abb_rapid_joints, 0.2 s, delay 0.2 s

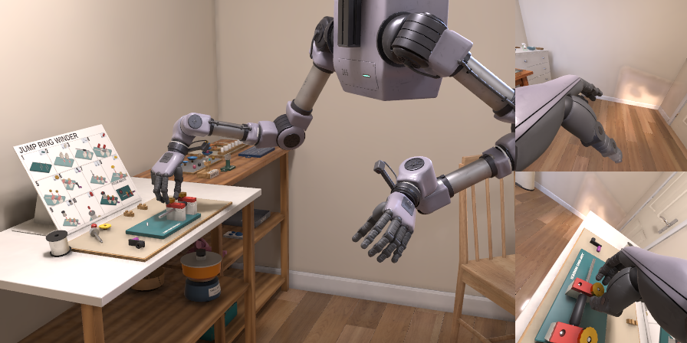R joints 11 26 92 48 -74 -39, 517 -361 93, 1 -1 -100, 78 63 0, 31, tips 15 23 124, 23 70 125, 5 70 125, -11 40 66, -27 38 59. L joints -58 14 126 -68 -41 147, 243 363 164, 72 -6 -69, -24 -95 -17, 96, tips 15 12 123, 26 -105 124, 5 -106 125, -16 -106 122, -40 -102 103. Torso joints 622. Base. Camera 823 1462 619, -30 -92 -24, -95 31 -2
T_ROB_R: MoveAbsJ [11.3,25.5,92.4,48.0,-73.7,-38.8], vmax, fine, tool0;
T_ROB_R: g_MoveTo 31.5;
T_ROB_R: Set_thumb [15.3,23.4,123.8];
T_ROB_R: Set_index [22.5,70.0,125.4];
T_ROB_R: Set_middle [5.0,69.7,124.9];
T_ROB_R: Set_ring [-11.3,40.4,65.6];
T_ROB_R: Set_little [-27.1,37.6,59.4];
T_ROB_L: MoveAbsJ [-58.3,13.8,125.7,-68.0,-40.7,147.4], vmax, fine, tool0;
T_ROB_L: g_MoveTo 96.0;
T_ROB_L: Set_thumb [15.0,12.0,123.1];
T_ROB_L: Set_index [25.9,-105.4,124.4];
T_ROB_L: Set_middle [5.0,-106.2,125.3];
T_ROB_L: Set_ring [-16.1,-106.4,121.7];
T_ROB_L: Set_little [-39.7,-102.0,103.2];
Set_torso [622.3];
Set_base [0.0,0.0,0.0];

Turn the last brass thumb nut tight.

T_ROB_R: MoveAbsJ [11.1,25.3,92.5,47.3,-73.7,-37.6], vmax, fine, tool0;
T_ROB_R: g_MoveTo 26.1;
T_ROB_R: Set_thumb [15.3,26.4,124.8];
T_ROB_R: Set_index [22.5,65.0,125.4];
T_ROB_R: Set_middle [5.0,65.7,125.9];
T_ROB_R: Set_ring [-11.6,40.7,65.3];
T_ROB_R: Set_little [-27.2,38.0,59.1];
Set_base [-0.1,0.0,0.0];
